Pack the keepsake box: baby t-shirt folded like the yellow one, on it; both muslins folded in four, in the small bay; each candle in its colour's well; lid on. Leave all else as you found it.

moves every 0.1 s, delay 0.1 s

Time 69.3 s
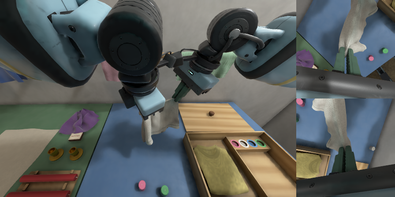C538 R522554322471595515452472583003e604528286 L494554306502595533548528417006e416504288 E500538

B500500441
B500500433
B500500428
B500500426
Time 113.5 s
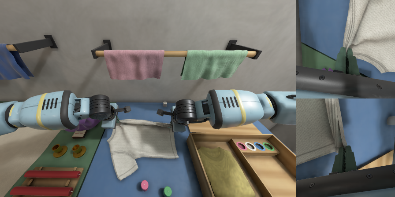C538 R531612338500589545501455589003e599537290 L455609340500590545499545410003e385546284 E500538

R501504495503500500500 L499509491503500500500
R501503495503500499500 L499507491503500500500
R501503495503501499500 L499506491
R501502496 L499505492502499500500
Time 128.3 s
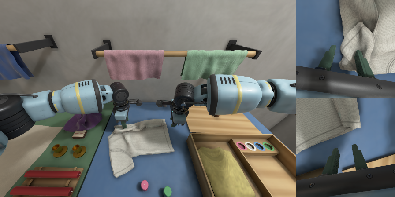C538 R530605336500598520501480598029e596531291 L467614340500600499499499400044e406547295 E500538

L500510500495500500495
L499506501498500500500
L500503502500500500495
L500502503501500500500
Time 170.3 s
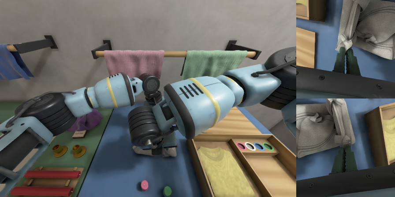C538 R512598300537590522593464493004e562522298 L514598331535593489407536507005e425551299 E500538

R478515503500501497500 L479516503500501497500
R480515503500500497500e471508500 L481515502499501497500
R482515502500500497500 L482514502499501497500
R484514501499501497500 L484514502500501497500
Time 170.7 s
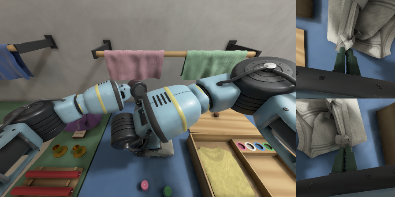C538 R503604301541589521591459493004e549527298 L505604332539591487409541508005e417556297 E500538

R486513501 L486513502
R487512502500501498500 L488513501500500498500e488506496
R489511502 L490511501500500498500e489505496
R491510501500500498500 L491510501500500498500e492506497
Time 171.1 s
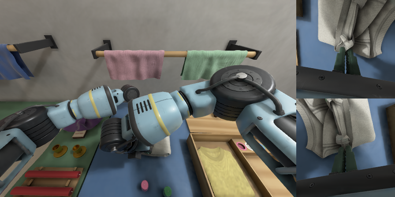C538 R497609302544587520590456491004e543530298 L500609332542590487410543509005e412559296 E500538

R495506500 L494506501
hold
R500500500
hold
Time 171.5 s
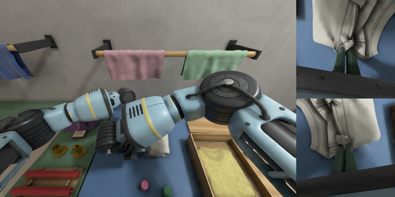C538 R495612302546586520589455492004e540533297 L498612333544589487411545509005e410560295 E500538

hold
R499501500500500501512 L500501500500500501511
R499502500500500502522 L499502500500501502521
R498502500500500504500 L498503500500500504500
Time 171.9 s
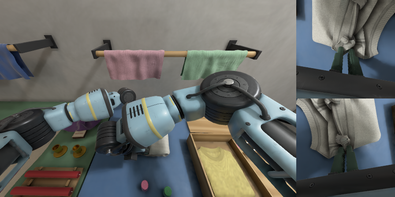C538 R495612302545587520589456492013e540533297 L498612333543589487411544509019e410560295 E500538

R496502500501500506500 L496502501500500506500
R495502501501500506500 L495502501501500507500
R494502501501500506500 L493501500501500507500
R492501501501500507500 L492501500501500507500
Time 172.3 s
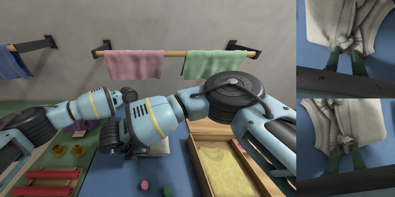C538 R492613302537591521593464491026e543533298 L495613333534593488407535509026e412558296 E500538

R491501501501500509500 L492501501501500508500
R490501501501500510500 L491502500501500509500
R489501501501500510500 L489501501501500510500
R487500501501500510500 L487500501501500511500
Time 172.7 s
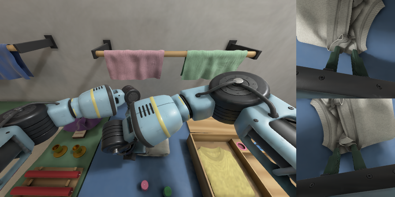C538 R488614302524594522597478491026e546534299 L491614333521597489403522510026e414555297 E500538

R486499501501500511503 L486499501500500511500
R489498501501500510500 L488498501500500510500
R493497501501500509505 L493496501501500509508e508488503
R497493501500500507500 L497492500501500507500
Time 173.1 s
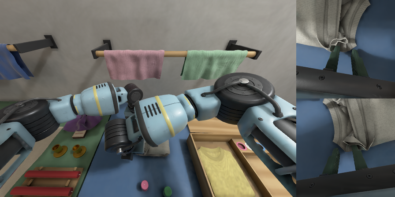C538 R484613303511597523599491490034e549534299 L487613333508599490401509510026e416552298 E500538

R500488500500500506506 L500488500501500505509
R502486500501500504500 L502487499500500504500
R503488500501500503509 L503488499500500504509
R504490500500500502500 L504490500
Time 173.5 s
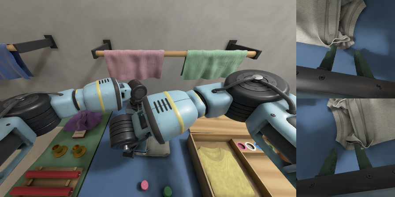C538 R484607303503597524600499490049e555532299 L487607333500600491400501510050e420547299 E500538

R504492499500500501507 L505492500500500501506
R504494499 L505494500
R504496500 L504495499
R503498500
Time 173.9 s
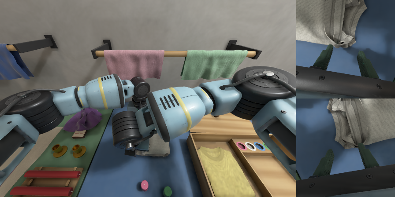C538 R485605303502597524600500490056e557531299 L488605333499600491400500510056e422545299 E500538

hold
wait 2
L501500500
R505500500500500502500 L505500499500500502500
R513500500501499505500 L512500498500499505500
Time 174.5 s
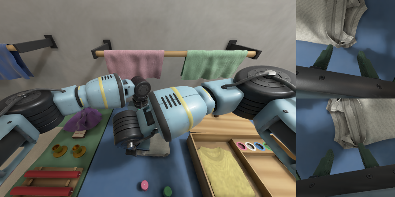C538 R486605302502597524600500490056e558530299 L489604333499600491400500510056e422545299 E500538

R519500500501498508500e532499499 L517501497500498508500
R519501500501498509500 L516501497500498509500
R516502500502499508500 L513502498500498508500
R512503500502499507500 L510502499500498508500
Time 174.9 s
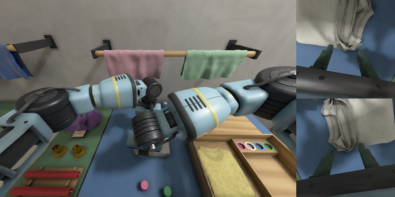C538 R494605302489596526599513493056e573531298 L496605332486599491401487507056e435544300 E500538

R509507500501499507500 L508506499500499507500
R507513499500499506500 L507513499501500506500
R506516499500500505500 L505517499501500505500
R504515500500500505500 L504515499500500505500e516504498
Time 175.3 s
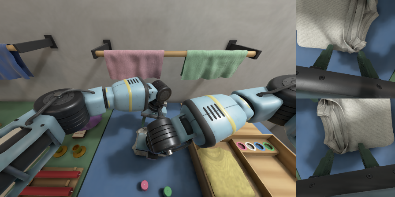C538 R497609302480594527597522494056e581536297 L499609331477597491403478506056e444546299 E500538

R499511500500500504500 L499511500500500504500
R493506500 L494505501
R487502501e486500503 L487502501
R483500501e482499504 L483500501
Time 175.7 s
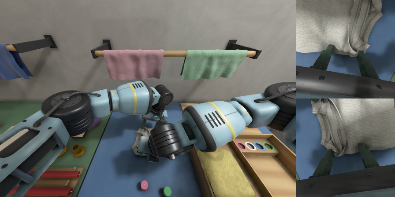C538 R496613302477593527596526494056e582539297 L498612331474596491404474506056e445547299 E500538

R481500501e480500504 L481500501
R480500501e479502504 L480501500
R479499501e481500504 L479499501
R479501500 L479501501
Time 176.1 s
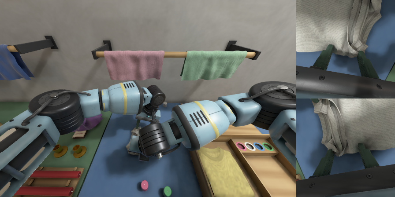C538 R486613303477594527596526494056e572539300 L488613332474596491404474506056e435546300 E500538

R480499501 L480499501
R482499501 L482498501
R487499500 L486499501
R491497501500500498500 L491498501500500498500
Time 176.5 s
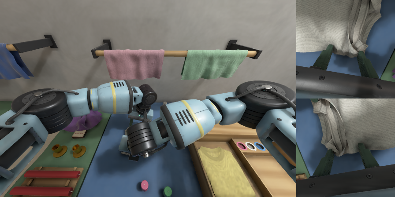C538 R479612303477594527597525494056e565540300 L481612332474596491403474506056e428545300 E500538

R494493501500500496500 L495494501500500496500
R496488500500500494500 L496488501499500494500
R498486500500500493500 L497485500499500493500
R499487501500500493500 L499487500500500493500
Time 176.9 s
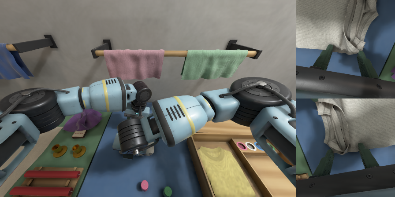C538 R477608303485595527598517494056e559536300 L479608332482598490402482506056e422544299 E500538

R503491500499500492500 L504491500500500492500
R509493500499500492500e492488498 L509494500499500492500
R515496499499500492500e498487498 L515496500499500492500
R522497500500500492500e505491499 L521497500499500492500
